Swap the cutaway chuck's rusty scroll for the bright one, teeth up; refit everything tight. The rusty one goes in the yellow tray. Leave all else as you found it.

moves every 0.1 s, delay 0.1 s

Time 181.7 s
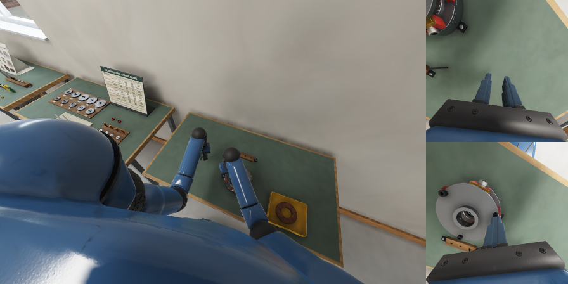C555 R524700329500600500401500484000e546650253 L489703361506600496402505482026e463653287

R552500482500539500500 L558510517494450493500
R550501483500538500500 L557510517494449493500
R543504485500534500500 L557510518494449493500
R532508488500526500500 L556510518495450493497
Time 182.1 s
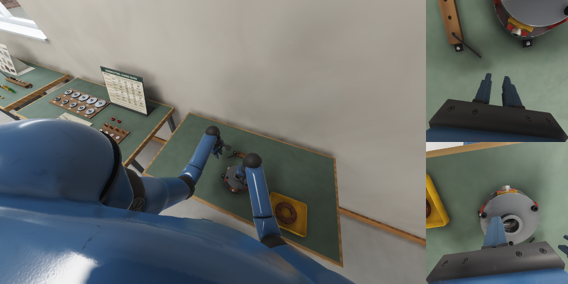C555 R546699321499600500409499542000e552653242 L513708368518598496442507419026e470649297

R518511494500514499500 L553509518495453493500
R505511498 L547508516496458494500
R494507497 L534506512497469496500
R488502493 L521504507498481497500
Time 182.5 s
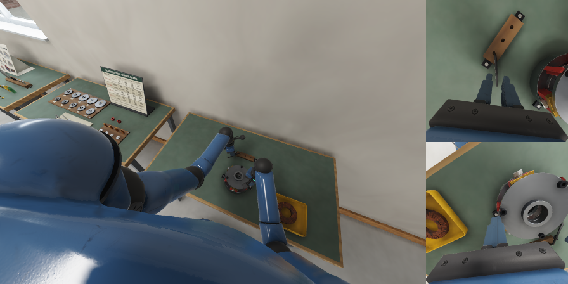C555 R555704318500600500422500563000e554654239 L537713376527596504510502400023e480643306

R486500489500500500500 L509501504500490498500
R483499485
R485499485
R489499489
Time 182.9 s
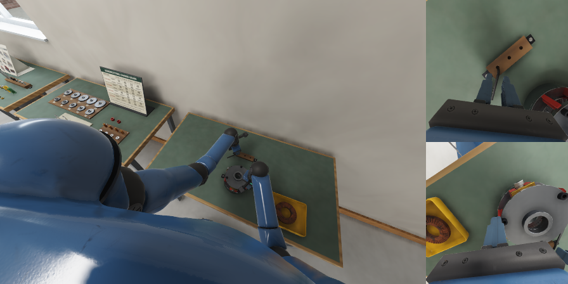C555 R550705313500600500422500563000e552655234 L542714377528596508528500404023e482641307

R491499497
R493499505
R493500509
R491500510
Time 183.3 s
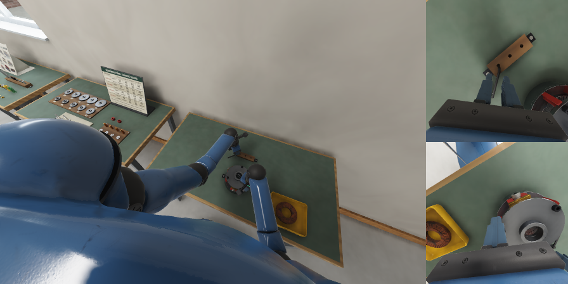C555 R547704312500600500422500563000e554655233 L543713378529595508528500404023e483641307

R490500510
R492499508
R499500507
R507500508 L500500500
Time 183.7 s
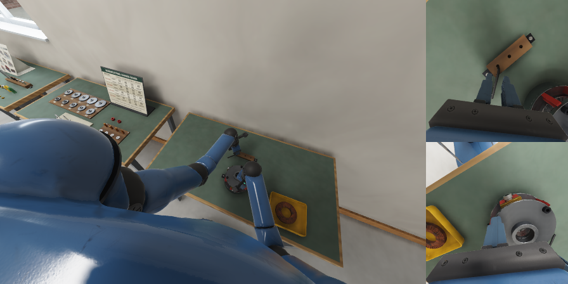C555 R543704315500600500422500563000e552655236 L542714378529595508528500404023e483641307

R512500511
R514500513
R513499514
R510499511
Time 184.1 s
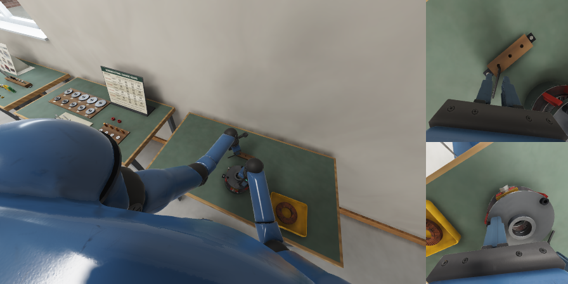C555 R547704320499600500422499563000e554654240 L543713378529595508528500404023e484641307

R508499503
R506500495
R507500491
R510500490
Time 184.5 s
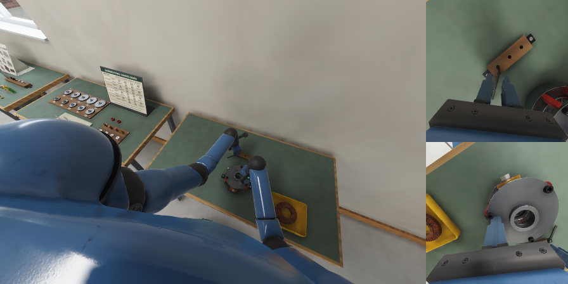C555 R549704321500600500422500563000e553654241 L542714377529595508528500404023e482641307

R511500490
R508500492
R501499493
R493499492
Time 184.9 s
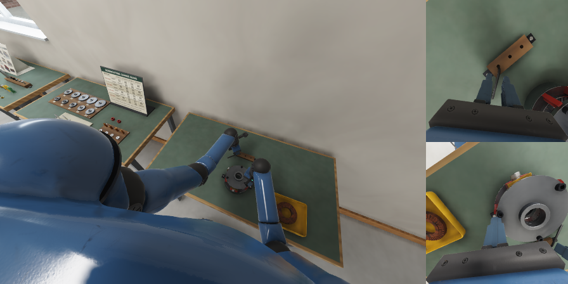C555 R554704318500600500422500563000e554654238 L542714378529595508528500404023e483641307

R487500488
R484500486
R486499486
R489499489
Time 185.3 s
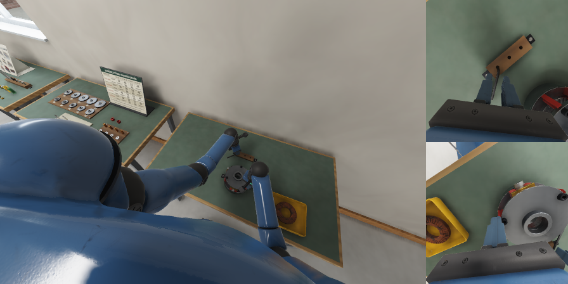C555 R550705313500600500422500563000e553655234 L542714377528596508528500404023e482641307

R491499497
R493499505
R492500509
R490500510
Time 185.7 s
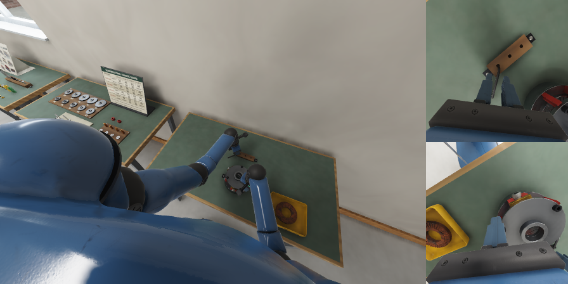C555 R547704312500600500422500563000e554655233 L543713378529595508528500404023e483641307

R490500510
R492499508
R499499507
R507500507
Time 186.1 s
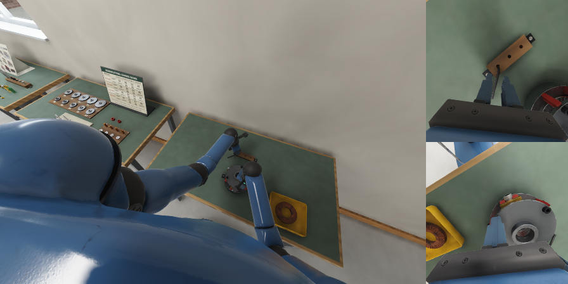C555 R543704315500600500422500563000e552655236 L542714378529595508528500404023e483641307

R512500511
R514500515
R513500516
R509500514
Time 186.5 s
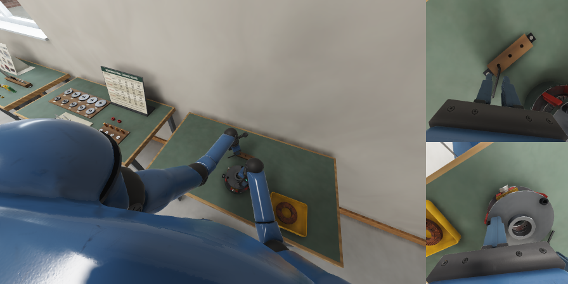C555 R547704320499600500422500563000e554654241 L543713378529595508528500404023e484641307

R505500509
hold
hold
hold
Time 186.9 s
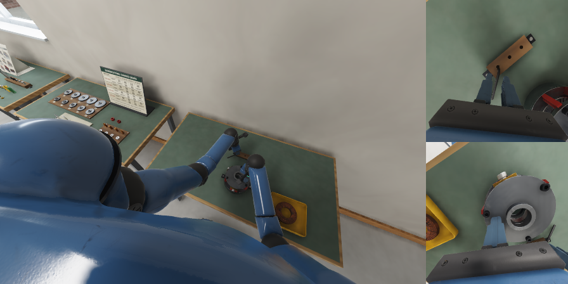C555 R548705323500600500422500563000e553653244 L542714377529595508528500404023e482641307

hold
hold
L502505500503500500500
L504509500505500500500
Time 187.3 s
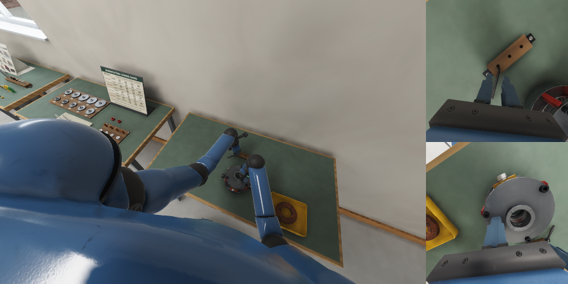C555 R548704324500600500422500563000e553653244 L542714378529595508528500404023e483641307

L504512499506500500500
L505513500506500500500
L504513500
L503509501
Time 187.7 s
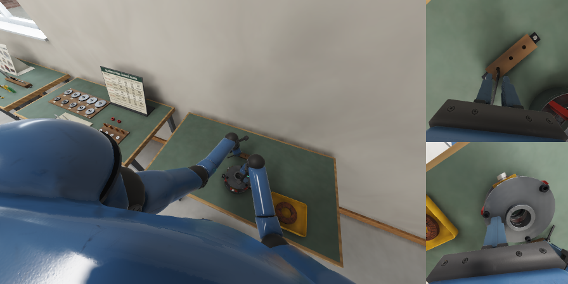C555 R548704324500600500422500563000e553653244 L544719377529594516528508404023e483642305

L502504501
L501501501
hold
L499499500500500500477
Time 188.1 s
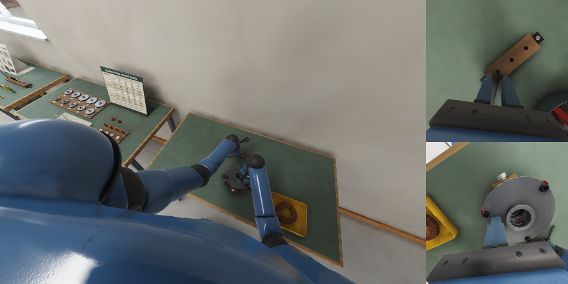C555 R548704323500600500422500563000e553653244 L545722378529594517528509404023e484641306

hold
L500500499
hold
hold
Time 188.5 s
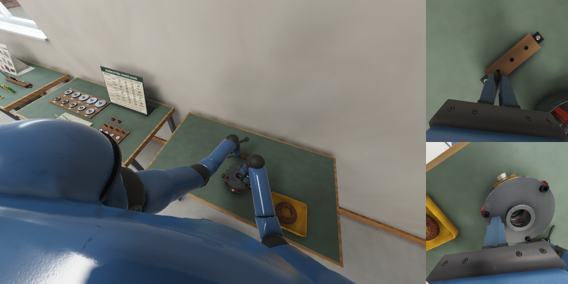C555 R548704324500600500422500563000e553653244 L545721378529594517528509404008e484641306

hold
hold
hold
R500493499 L498494499
R503486499 L497485498
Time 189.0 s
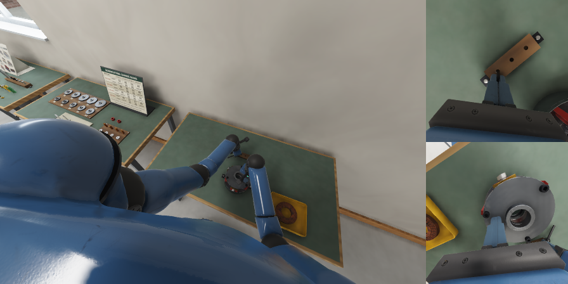C555 R548704323500600500422500563000e553653244 L545721378529594517528509404006e484641306

R512484495500499500500 L497473498
R523485490500498500500 L498463499
R536491485500497500500 L498457497500502501500
R546497481500496500500 L497456493500506502500
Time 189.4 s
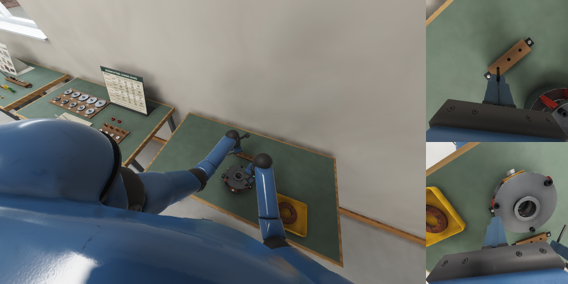C555 R556697321500600500421499561000e554653242 L544708377529594517528509404006e482644302

R551501479499496500500 L494466484500513504500
R552503479499496499500 L489477476501520506500
R552504479500496499500 L481488463501531508500
R551505479500496499500 L475495452501541511500
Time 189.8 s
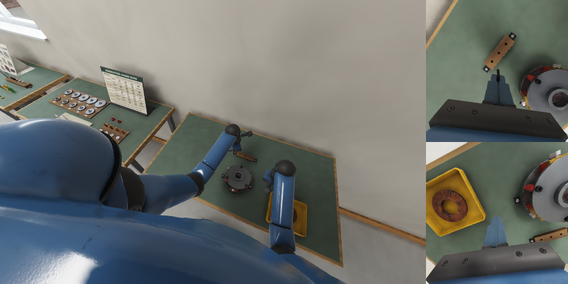C555 R578698311499600500417500556000e557655236 L539694369525596512503512401006e479646298

R547504481500496499500 L471499445501547513500
R542504483500497499500 L470501444501548513500
R530503488500498499500 L472501447501546512500
R518502493 L475501453501541512500
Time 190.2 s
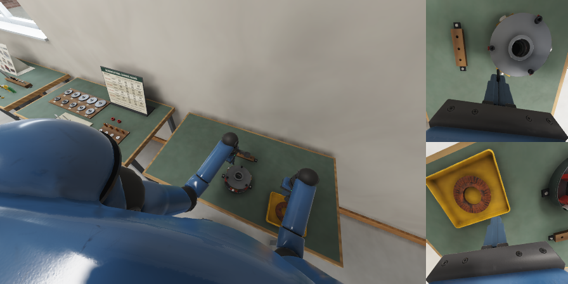C555 R598700303500600500414500552000e560655234 L527694345512599501437508423006e472652286

R509501497500499500500 L481501466500530509500
L488501480500519505500
L494501491500509503500
hold
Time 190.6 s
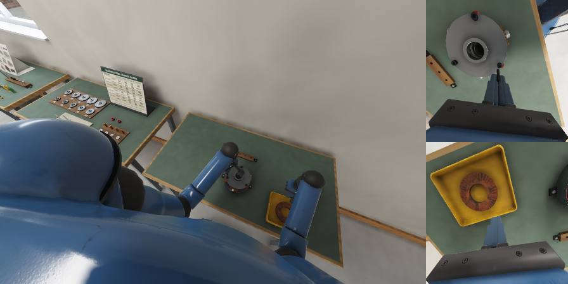C555 R601700302499600500414499550000e561655234 L520694333501600500412501453006e466655277

hold
hold
L500501498500497500500
L500503497500493500500
